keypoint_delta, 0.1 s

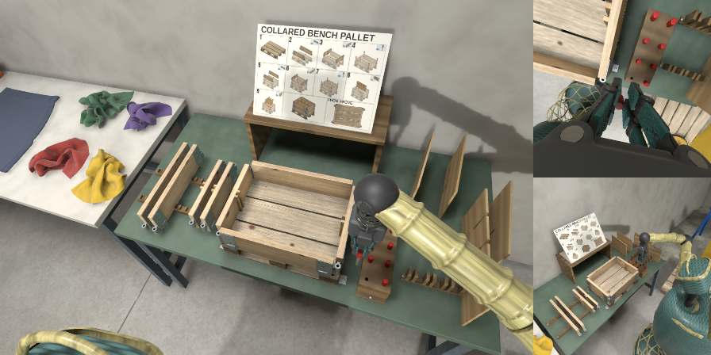R 160 794 363, 0 100 -1, 94 0 -34, 13. Base. Camera 1062, -9 79 60, 99 11 0

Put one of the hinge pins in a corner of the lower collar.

R486484504511501495486501504
